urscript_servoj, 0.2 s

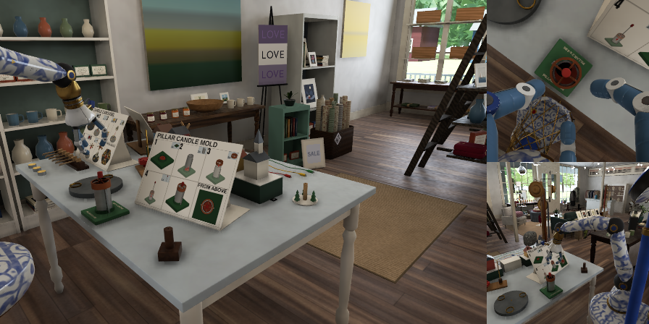R joints -21 9 1 96 0 60 105, 504 179 271, 25 10 -96, 14 -99 -6, 55, tips 0 -35 146, 30 18 146, -31 18 146. Torso joints 495. Base. Camera 25 -1015 586, 68 66 -31, 69 -72 -1
servoj([-0.3737, 0.1639, 0.0113, 1.6678, -0.0048, 1.0430, 1.8254])
rq_move(157)
set_thumb([0.000, -0.035, 0.146])
set_index([0.030, 0.018, 0.146])
set_middle([-0.031, 0.018, 0.146])
set_torso([0.495])
set_base([0.000, 0.000, 0.0000])

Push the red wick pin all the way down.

servoj([-0.3735, 0.1765, 0.0112, 1.6806, -0.0050, 1.0182, 1.8253])
rq_move(168)
set_thumb([0.000, -0.032, 0.145])
set_index([0.026, 0.016, 0.145])
set_middle([-0.027, 0.015, 0.145])
